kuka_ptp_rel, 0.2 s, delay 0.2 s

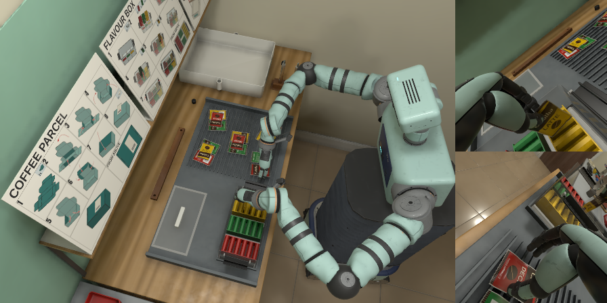R joints 84 46 -69 95 106 -66 3, 526 -28 45, -2 -11 -99, 19 98 -11, 53, tips 12 6 105, 18 72 105, 3 72 105. L joints 79 65 -57 105 86 -68 70, 600 148 140, -3 -22 -98, -97 24 -3, 0, tips 13 -33 104, 17 -45 105, 3 -44 105. Torso joints 154. Base. Camera 655 699 1343, 1 -52 -85, -100 -7 2

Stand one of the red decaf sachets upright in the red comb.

R: PTP_REL {A1 -0.82, A2 0.10, A3 -0.05, A4 -0.03, A5 -0.60, A6 0.49, A7 -0.57}
R: GRIP(53.5)
L: PTP_REL {A1 -0.22, A2 -0.19, A3 -0.32, A4 -0.08, A5 -0.81, A6 0.02, A7 0.11}
